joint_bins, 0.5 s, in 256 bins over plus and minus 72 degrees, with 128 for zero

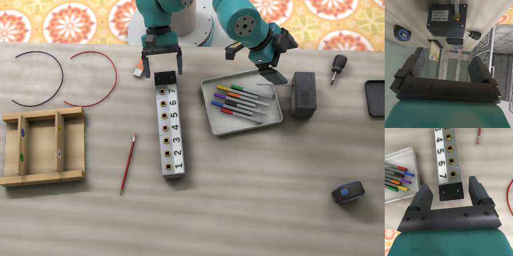R joints -25 50 111 47 -41 139, 639 -21 75, 81 4 -59, 5 -100 0, 78. L joints -8 40 109 -80 62 -45, 680 289 166, 24 63 -74, -93 36 1, 94. Camera 1185 68 1140, -33 -2 -94, 5 100 -3

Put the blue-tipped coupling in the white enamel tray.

123 112 137 141 131 117 255 128 128 128 128 128 128 255
